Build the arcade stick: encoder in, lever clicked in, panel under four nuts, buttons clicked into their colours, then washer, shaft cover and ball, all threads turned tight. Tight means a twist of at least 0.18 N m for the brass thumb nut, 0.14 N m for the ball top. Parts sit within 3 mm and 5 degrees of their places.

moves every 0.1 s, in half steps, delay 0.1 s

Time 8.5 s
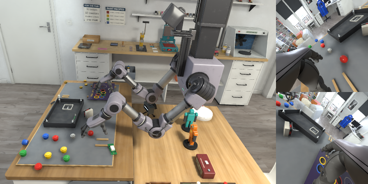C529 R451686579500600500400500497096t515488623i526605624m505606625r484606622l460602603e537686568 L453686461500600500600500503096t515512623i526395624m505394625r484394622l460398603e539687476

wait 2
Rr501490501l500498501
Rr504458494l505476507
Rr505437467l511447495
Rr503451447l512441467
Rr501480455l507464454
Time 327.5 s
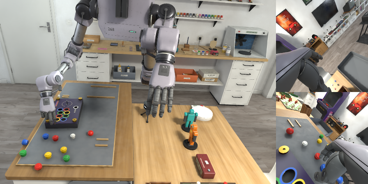C529 R388686486500600500539500408041t515519624i523575625m505575625r489540566l473538559e399616581 L518592393500600500521500598096t515512623i526395624m505394625r484394622l460398603e522601471

R499500497
R489500484500496500500
R478504465500490500500
R464522445500484500500
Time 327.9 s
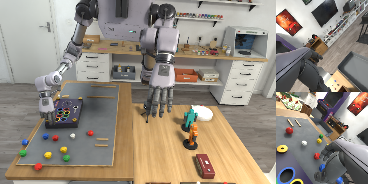C529 R386687482500600500542500409041t515519624i523575625m505575625r489540566l473538559e398616577 L518592394500600500521500598096t515512623i526395624m505394625r484394622l460398603e522601471

R460540438500482500500
R466540444500484500500
R479532463500490500500
R489520484
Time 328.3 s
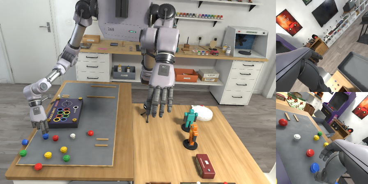C529 R379694471500600500552500414041t515519624i523575625m505575625r489540566l473538559e396619562 L518591393500600500521500598096t515512623i526395624m505394625r484394622l460398603e522601471

R497508497500498500500
hold
hold
hold
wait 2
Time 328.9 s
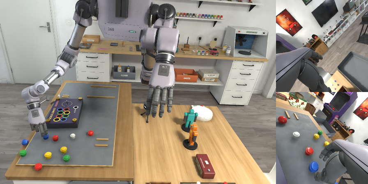C529 R378696470500600500553500415041t515519624i523575625m505575625r489540566l473538559e396619557 L518592394500600500521500598096t515512623i526395624m505394625r484394622l460398603e522601471

R501498498
hold
R501500498
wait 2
R508520503
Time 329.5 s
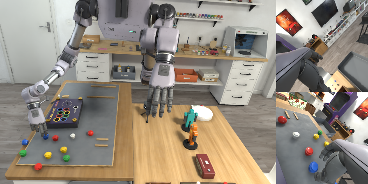C529 R378696470500600500553500415041t515519624i523575625m505575625r489540566l473538559e396619557 L518592393500600500521500598096t515512623i526395624m505394625r484394622l460398603e522601471

R513538506
R511544506
R501536503
R500522500
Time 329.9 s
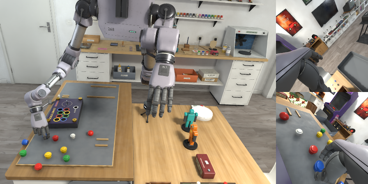C529 R380704471500600500553500415041t515519624i523575625m505575625r489540566l473538559e399620554 L518592393500600500521500598096t515512623i526395624m505394625r484394622l460398603e522601471

hold
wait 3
Rt500501500i500499500m500498500
Rt500504500i500496500m500495500
Rt500504500i500496500m500495500
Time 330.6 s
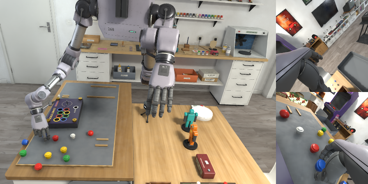C529 R380705471500600500553500415041t515519624i523574625m505574625r489540566l473538559e399621553 L518592394500600500521500598096t515512623i526395624m505394625r484394622l460398603e522601471

Rt500504500i500496500m500495500
Rt500504500i500496500m500495500
Rt500504500i500496500m500495500
Rt500504500i500496500m500495500
